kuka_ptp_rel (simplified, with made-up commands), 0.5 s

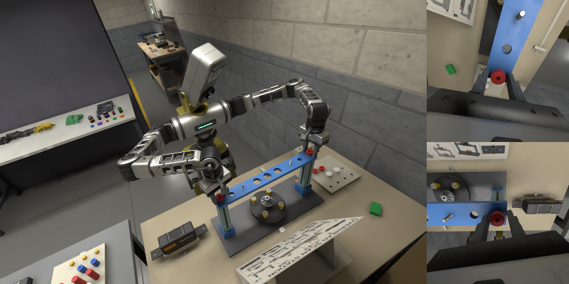R joints 107 30 -94 93 105 -94 -130, 452 -107 1048, -1 0 -100, 22 -97 0, 39. L joints 118 61 -107 93 103 -96 126, 449 345 1049, 0 0 -100, -100 -9 0, 39. Torso joints 400. Base. Camera 907 -229 1685, -75 24 -61, 41 90 -16

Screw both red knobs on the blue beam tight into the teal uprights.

R: PTP_REL {A1 -0.71, A2 -0.15, A3 0.87, A4 -0.23, A5 -0.56, A6 -0.63, A7 -7.34}
R: GRIP(20.3)
L: PTP_REL {A1 -0.21, A2 -0.02, A3 0.23, A4 -0.12, A5 -0.04, A6 -0.08, A7 7.30}
L: GRIP(20.2)
